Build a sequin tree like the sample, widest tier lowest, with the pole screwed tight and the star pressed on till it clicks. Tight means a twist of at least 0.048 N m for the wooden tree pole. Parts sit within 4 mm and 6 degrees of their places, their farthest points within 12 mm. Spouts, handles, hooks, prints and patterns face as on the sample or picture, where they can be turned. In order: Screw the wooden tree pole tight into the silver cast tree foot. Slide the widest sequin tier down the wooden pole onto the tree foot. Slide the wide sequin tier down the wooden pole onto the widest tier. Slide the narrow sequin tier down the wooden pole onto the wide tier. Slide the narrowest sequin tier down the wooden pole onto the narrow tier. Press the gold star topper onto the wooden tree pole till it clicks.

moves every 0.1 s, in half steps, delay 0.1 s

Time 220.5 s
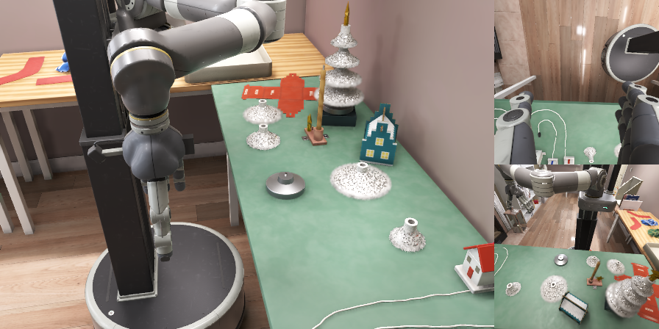C534 R464628406500600500484500599152t500408676i530590678m500590678r470590678e509566493

hold
Ri500503499r500503499
Ri500513494r500513494
Ri500520490r500520490
Ri500527483r500527483
Ri500521485r500521485
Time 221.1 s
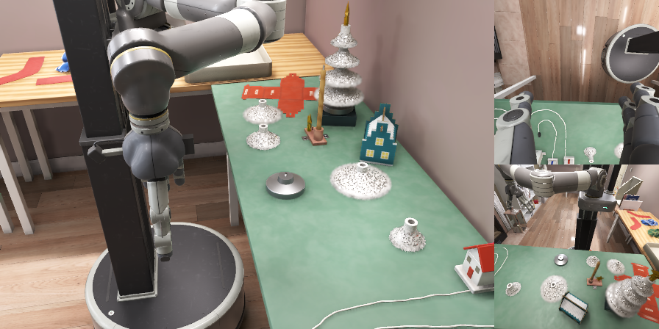C534 R464628406500600500484500599152t500408676i530606671m500590678r470606671e509566493

Ri500513490r500513490
Ri500507494r500507494
hold
Rt500501500m500499500
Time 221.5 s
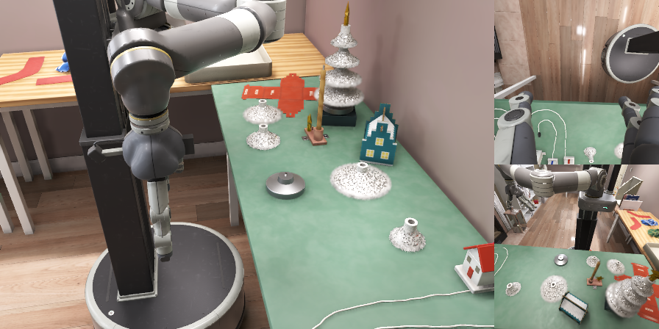C534 R464628406500600500484500599152t500407676i530624658m500590678r470624658e509566493

R505498509t500509500m500491500
R512496523t500512500m500488500
R525494542500494500500t500511499m500489499
R535490558500490500500t500509499m500490499
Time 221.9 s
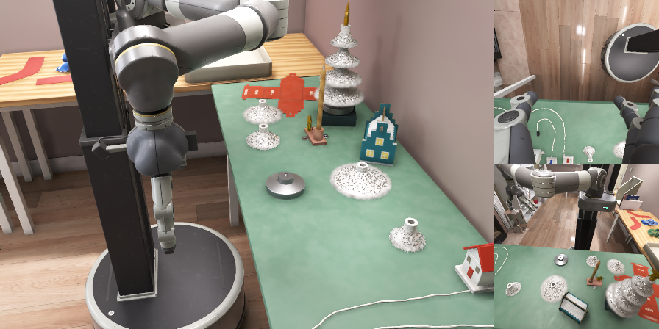C534 R466628409500600500483500599139t500417676i530625657m500579679r470625657e511566495

R542488572500480500500t500507500m500489500
R548486585501468502500t500507500m500488500
R553486592503456501500t500507500m500488500e544470591
R555486593502442499500t500507500m500488500e537460595
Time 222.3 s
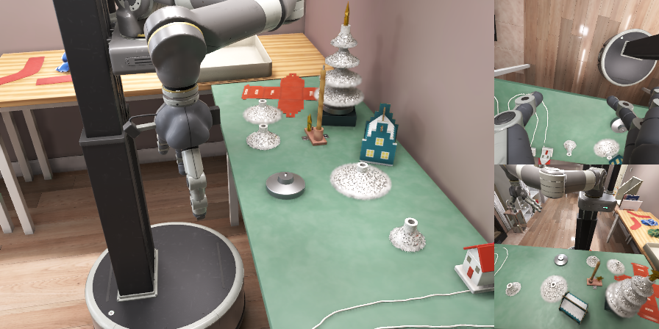C534 R476625426500600499464501593116t500426676i530625657m500565678r470625657e521561511

R553488594503428501500t500508500m500488500e530450602
R553486594503418501500t500508499m500488500e524444606
R553486592503410501500t500509500m500488500
R551490588503406501500t500509500m500488500
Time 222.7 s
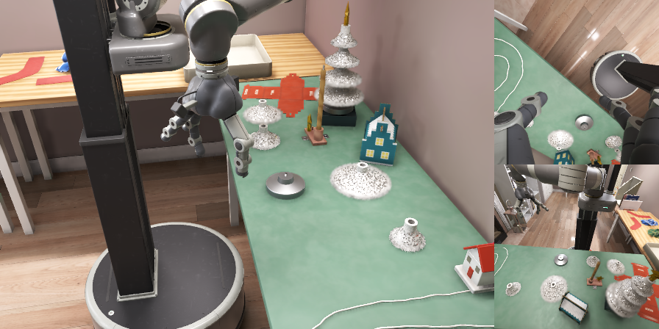C534 R488622447500600499419501559092t500435676i530625657m500551678r470625657e528552535

R551490586503404501500t500510500m500488500
R548488585502404499500t500510500m500488500
R549490587502404499500t500510500m500488500e476436597
R549492587501404502500t500511500m500490500e470444597
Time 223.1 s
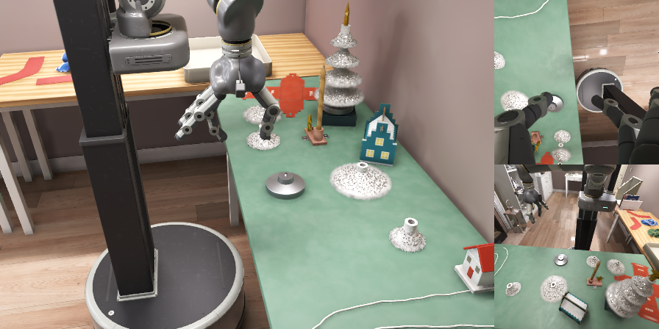C534 R499620466501600500401501488067t500446676i530625657m500536678r470625657e526536557

R548490585501404502500t500511500m500495500e460438592
R548490585502404499500t500512500m500497500e452438582
R546492584502404499500t500512500
R546494584501404502500t500512500
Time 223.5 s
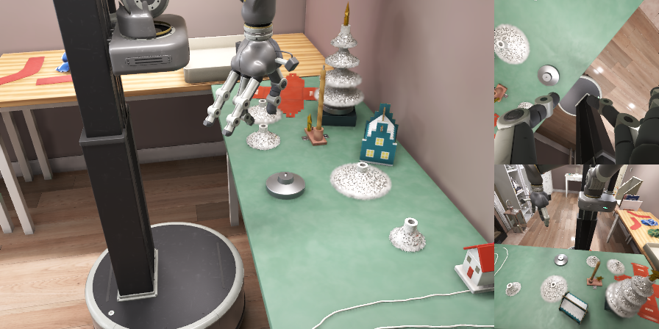C534 R509618486500600500436500423047t500458676i530625657m500529678r470625657e517523579

R548494585501404502500t500503499i500499501m500494499r500499501
R548492585502404499500t500512496i500495505m500479493r500495505e435444552
R546494584502404499500t500503499i500499500m500497499r500499500e436448541
R545496582502406499500t500512497i500497503m500489496r500497503e436450530
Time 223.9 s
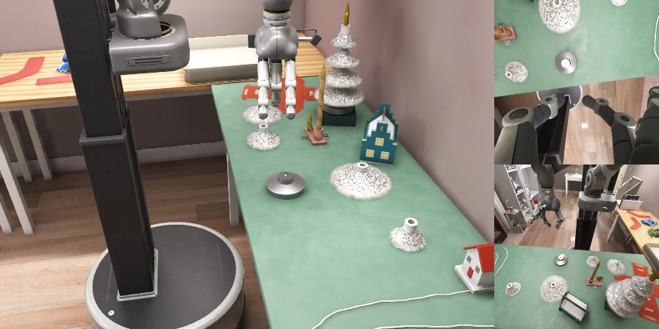C534 R520616505500600499507499400024t500469674i530623659m500516675r470623659e503510593

R544494580500406500500t500500502i500503497m500512504r500503497e438452521
R544494580500404500500e439452512
R542496581501404502500t500497502m500511503r500501499e446456502
R542496579503406501500e451460493
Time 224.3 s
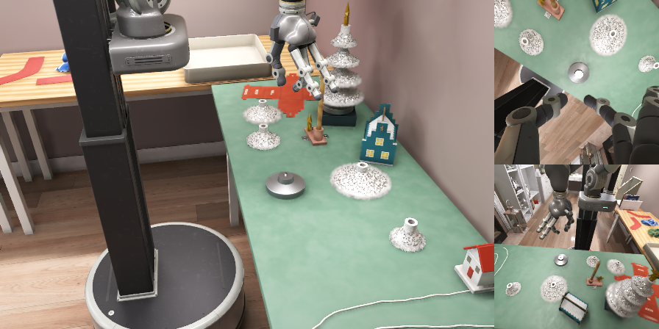C534 R529615523500600499573499432031t500471676i530621660m500525678r470621660e489499599

R544498578502404499500i500503497r500505496e458464487
R541498577502404499500i500503497e465468484
R540498573500406500500i500503497r500502498e473472482
R539498571500406500500i500503497e480478479
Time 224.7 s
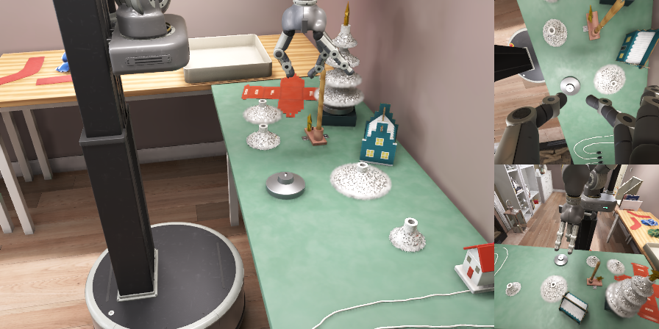C534 R539615541500600500600500501034t500470676i530619662m500528678r470625657e479491597

R537500570502404499500i500503497e486482477
R536500568502404499500i500503497e492486477
R535500564500404500500i500503497e499490479
R533502560500404500500i500503497e504492482
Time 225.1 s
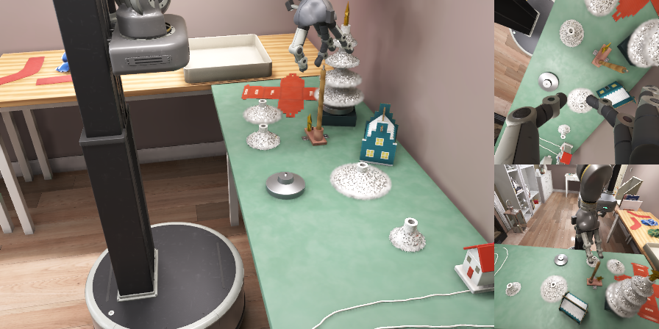C534 R547615556500600500572501569034t500470676i530617664m500528678r470625657e476487592

R531504559502404499500i500504496e507496483
R530504557502406499500e509498484
R529504554502408499500i500506495e512500485
R528504550502414499500e513504489
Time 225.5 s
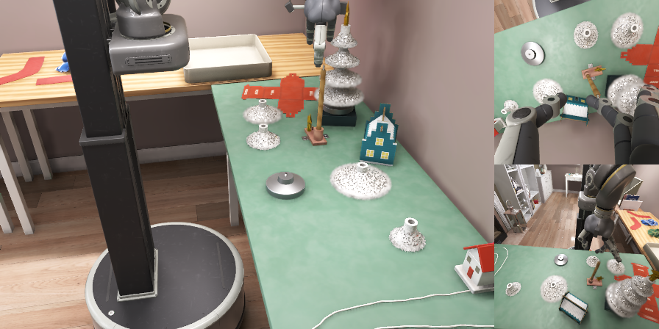C534 R554616570500600500506500600034t500470676i530615665m500528678r470625657e478486589

R524508547500426500500
R521510542500438500500i500505496
R515512531502454499500i500505496
R511514520502470499500i500505496
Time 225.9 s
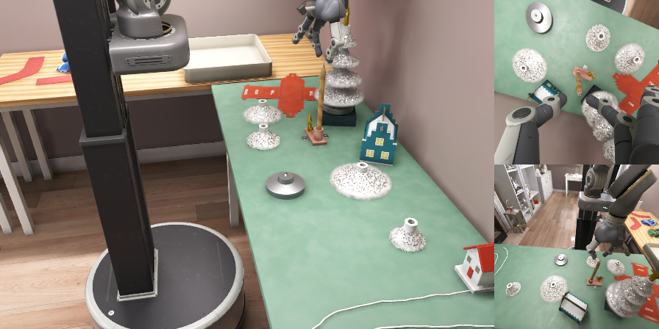C534 R559618580499600500453500588034t500470676i530619662m500528678r470625657e481488587

R506512511501484497500i500504496
R502506506
R500500500500500500500
hold
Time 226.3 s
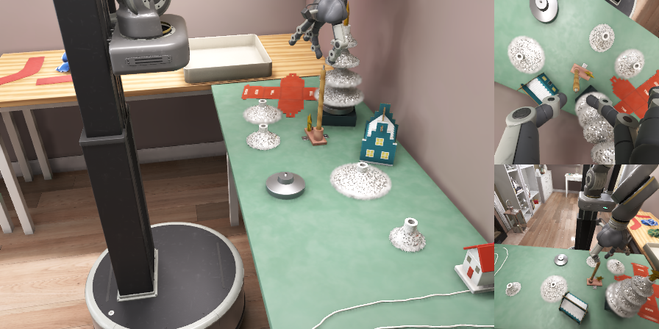C534 R560620582500600500444500583034t500470676i530624658m500528678r470625657e483489587

Rt500501500m500499500
R500506500m500498500r500499501
R497518499t500504499i500497503m500493498r500496503
R497534497t500501500i500501500m500498500r500499500
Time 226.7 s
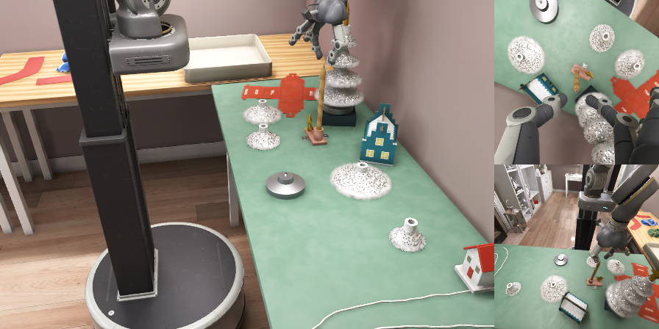C534 R560621582500600500444500583032t500471676i530624657m500526678r470625657e483489587

R497548497t500504499i500498502m500495499r500498501
R496562499t500499500i500501499m500502501r500503498e530528515
R497576499t500503499i500500499m500497499r500501500e537536517
R497580499t500499501i500503497m500501501r500501499e542538511
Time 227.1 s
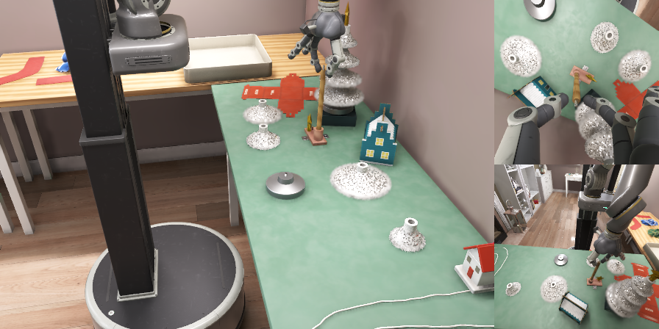C534 R559633581500600500444500583027t500473675i530622660m500523677r470625657e488493589

R499574498t500502500i500502498m500496499r500499501e540538505
R500564500t500505499i500499500m500493498r500496504e533534504
R500552500t500500501i500504496m500500501r500501499e528530503
R500538500t500504501m500498502
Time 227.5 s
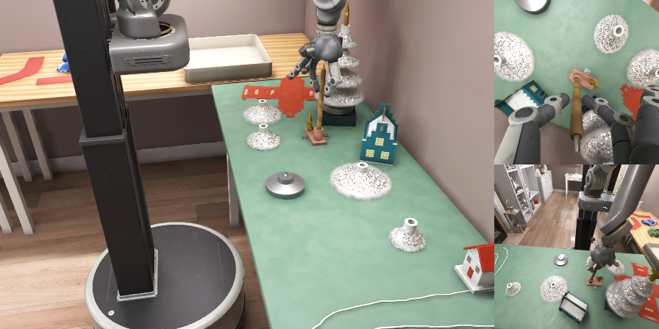C534 R559649581499600500444500583019t500476675i530618663m500518676r470622659e497502591

R500528500
R500516500t500505500m500495500r500501499
Rt500506500m500494500
Rt500506500m500494500
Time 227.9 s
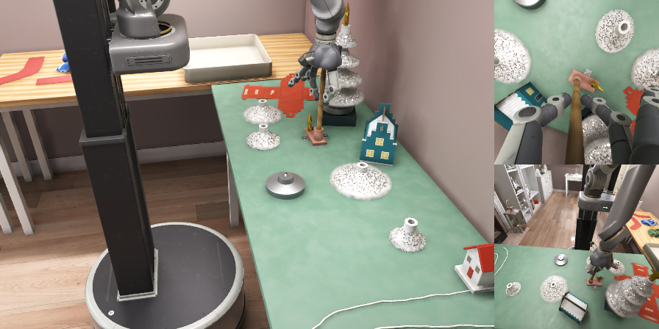C534 R559654581500600500444500583014t500479676i530620662m500517678r470625657e501506591

Rt500502499m500497499
Rt500504498i500503497m500493496r500497503
Rt500506497i500499501m500488494r500493506
Rt500507497i500495504m500488495r500493506
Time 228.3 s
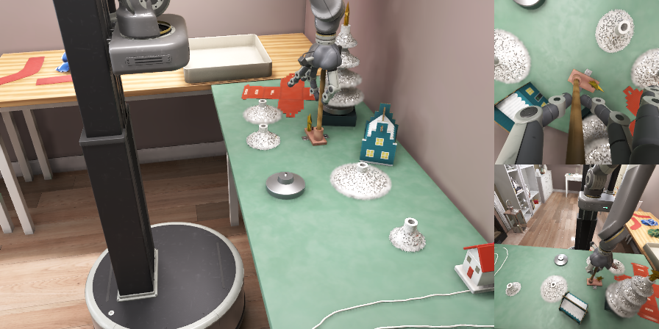C534 R559654581500600500444500583012t500480676i530619662m500515678r470623658e501506591

R500490500t500508497i500494505m500488495r500492506
R500474500i500493505r500492506
R500460500i500494504r500492506
R498452501r500492505
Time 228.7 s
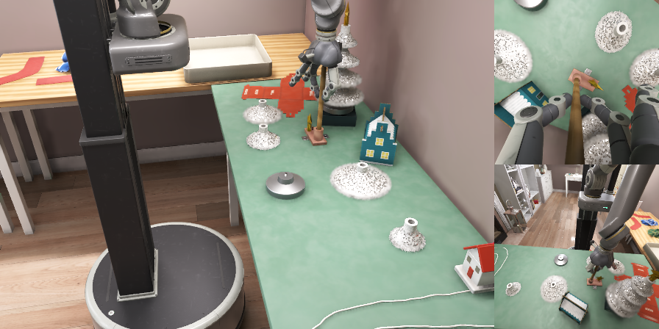C534 R559650581500600500444500583011t500481676i530610669m500515678r470613666e500504591

R496454495500502500500r500492505
R493464486500504500500i500502498r500493504
R485474469501506502500r500492504
R477482451501510502500e488482483
